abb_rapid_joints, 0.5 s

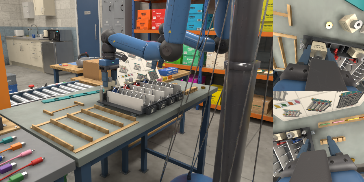R joints -27 -10 121 -6 -99 25, 384 -90 991, 22 -1 -97, 0 -100 1, 58. L joints 10 -2 106 0 -104 -10, 418 274 948, 0 0 -100, 0 -100 0, 49. Torso joints 830. Base. Camera -388 1047 1219, 61 -75 -27, -77 -64 1
T_ROB_R: MoveAbsJ [-26.6,-9.9,120.7,-6.2,-99.4,24.7], vmax, fine, tool0;
T_ROB_R: g_MoveTo 58.4;
T_ROB_L: MoveAbsJ [9.8,-1.9,105.9,0.0,-103.8,-9.7], vmax, fine, tool0;
T_ROB_L: g_MoveTo 49.5;
Set_torso [830.1];
Set_base [0.0,0.0,0.0];

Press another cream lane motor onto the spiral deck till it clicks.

T_ROB_L: MoveAbsJ [9.9,-2.1,103.8,0.0,-101.5,-9.7], vmax, fine, tool0;
T_ROB_L: g_MoveTo 39.7;
Set_base [0.2,0.1,0.0];
